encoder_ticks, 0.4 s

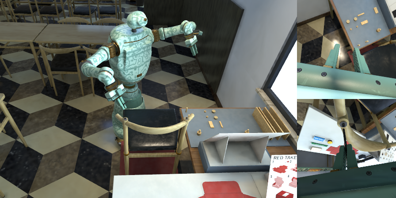R joints 106 66 -79 69 118 -87 15, 608 -509 1155, 57 12 -81, -22 98 -1, 5. L joints 121 48 -83 108 127 -125 -63, 518 245 1225, 49 13 -86, 27 -96 1, 32. Torso joints 328. Base. Camera 1343 -1022 1976, -55 53 -65, 66 75 5
3251,2803,1149,2833,3389,1054,2220,5,3429,2589,1104,3272,3495,628,1327,32,328,0,0,2048

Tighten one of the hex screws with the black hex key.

3239,2812,1137,2875,3326,1099,2307,0,3429,2589,1104,3271,3495,628,1327,32,328,0,0,2048
